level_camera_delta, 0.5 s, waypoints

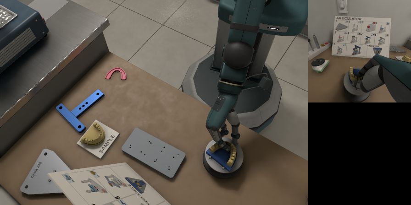R 138 721 299, 34 79 -50, -85 3 -53, 2, tips 16 35 124, 16 59 126, 7 44 66. Camera 797, -8 85 52, 100 9 0

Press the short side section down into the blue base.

R500505500500500500498t500505498i501494498m500500500
